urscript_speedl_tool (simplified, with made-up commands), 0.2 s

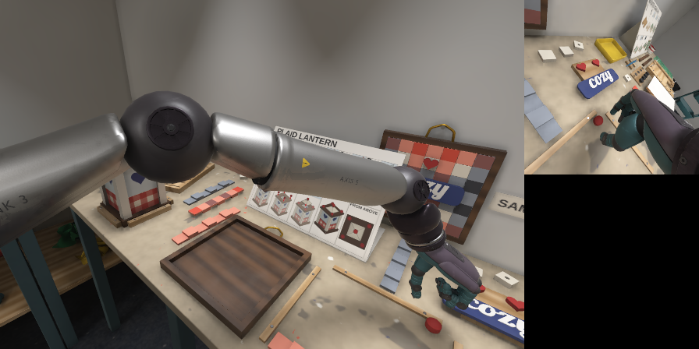R 338 383 326, -1 100 -1, 95 1 -31, 24, tips 15 20 125, 14 76 125, 6 43 74, -10 40 66, -21 39 59. Base. Camera 466, 2 41 91, 100 -4 0

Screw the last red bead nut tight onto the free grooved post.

speedl(in_tool([0.004, 0.030, 0.074, 0.00, 0.00, 0.00]), a=5)
rq_move(193)
set_thumb([0.000, 0.000, 0.000])
set_index([0.000, 0.000, 0.000])
set_middle([0.000, 0.000, 0.000])
set_ring([0.000, 0.000, 0.000])
set_little([0.000, 0.000, 0.000])
set_base([0.000, 0.000, 0.00])
